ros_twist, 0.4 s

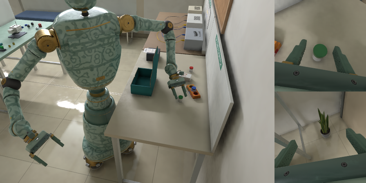R 475 -392 55, 66 50 -56, 60 -80 0, 110. L 433 451 46, 81 -14 -57, -17 -98 0, 60. Base. Camera 1186 -287 919, -68 37 -63, 48 88 -2

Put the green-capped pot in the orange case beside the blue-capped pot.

right_twist: {linear: {x: 0.000, y: 0.000, z: 0.000}, angular: {x: 0.00, y: 0.00, z: 0.00}}
right_gripper: {position: 0.110}
left_twist: {linear: {x: 0.001, y: -0.001, z: -0.001}, angular: {x: 0.00, y: 0.00, z: 0.00}}
left_gripper: {position: 0.024}
cmd_vel: {linear: {x: 0.000, y: 0.000}, angular: {z: 0.000}}
